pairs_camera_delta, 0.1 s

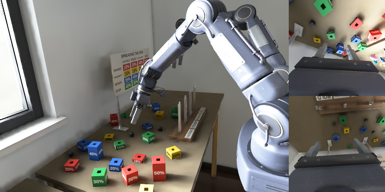R 197 -189 1183, -9 93 35, -43 28 -86, 110. L -49 97 872, -37 91 21, 13 27 -95, 64. Base. Camera 493, -6 -96 -29

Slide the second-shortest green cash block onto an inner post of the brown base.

R: position x=+1 y=-1 z=-1 rotation rx=+0.4 ry=+0.0 rz=+0.1 | L: position x=-23 y=+35 z=+30 rotation rx=-1.2 ry=-8.6 rz=+2.8
